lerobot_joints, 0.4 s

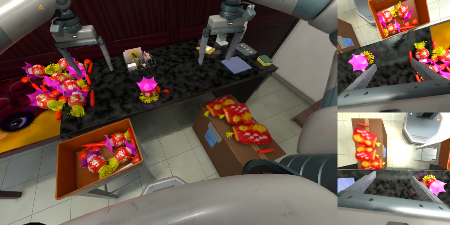R joints 105 54 -93 99 -80 97 -135, 599 -355 272, 0 0 -100, 0 100 0, 128. L joints 92 31 -78 83 -90 103 -127, 684 189 250, 0 0 -100, 0 100 0, 128. Torso joints 667. Camera 126 -18 613, 55 -14 -82, -24 -97 0
{"right_j1.pos": 105.2, "right_j2.pos": 54.4, "right_j3.pos": -93.4, "right_j4.pos": 99.4, "right_j5.pos": -79.9, "right_j6.pos": 97.2, "right_j7.pos": -134.5, "right_grip.pos": 100, "left_j1.pos": 91.7, "left_j2.pos": 30.7, "left_j3.pos": -77.5, "left_j4.pos": 83.3, "left_j5.pos": -90.2, "left_j6.pos": 103.3, "left_j7.pos": -127.3, "left_grip.pos": 100, "t1.pos": 666.5}

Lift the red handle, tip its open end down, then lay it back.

{"right_j1.pos": 104.9, "right_j2.pos": 53.8, "right_j3.pos": -93.6, "right_j4.pos": 99.1, "right_j5.pos": -80.0, "right_j6.pos": 96.9, "right_j7.pos": -132.8, "right_grip.pos": 64, "left_j1.pos": 91.6, "left_j2.pos": 30.8, "left_j3.pos": -77.7, "left_j4.pos": 83.2, "left_j5.pos": -89.9, "left_j6.pos": 102.8, "left_j7.pos": -126.3, "left_grip.pos": 67, "t1.pos": 667.9}
